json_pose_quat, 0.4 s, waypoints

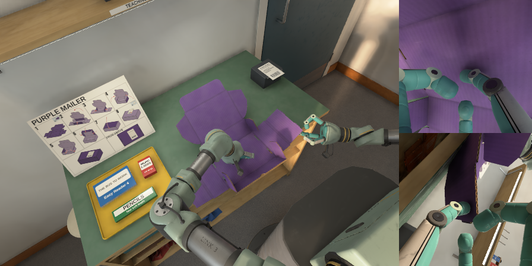R 431 -250 882, 71 70 -4, -12 17 98, 10, tips 0 -1 147, 16 10 109, -16 9 108. L 493 7 836, 1 -40 -92, -27 88 -39, 10, tips 0 -1 146, 16 -9 108, -17 -9 108. Base. Camera 158 291 1670, 54 -21 -82, -53 -84 -13
{"right": {"position": [0.431, -0.250, 0.882], "rotation": [0.331, 0.207, 0.690, 0.609], "gripper": 0.010, "thumb": [0.000, -0.001, 0.147], "index": [0.016, 0.010, 0.109], "middle": [-0.016, 0.009, 0.108]}, "left": {"position": [0.493, 0.007, 0.836], "rotation": [0.025, 0.132, -0.970, 0.204], "gripper": 0.010, "thumb": [0.000, -0.001, 0.146], "index": [0.016, -0.009, 0.108], "middle": [-0.017, -0.009, 0.108]}, "base": [0.000, 0.000, 0.000]}

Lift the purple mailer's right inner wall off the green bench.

{"right": {"position": [0.432, -0.185, 0.946], "rotation": [0.292, 0.158, 0.722, 0.607], "thumb": [0.000, 0.000, 0.146]}, "left": {"position": [0.492, 0.008, 0.829], "rotation": [0.027, 0.133, -0.971, 0.199], "gripper": 0.018, "thumb": [0.000, 0.014, 0.153], "index": [0.017, -0.009, 0.109], "middle": [-0.017, -0.009, 0.109]}}
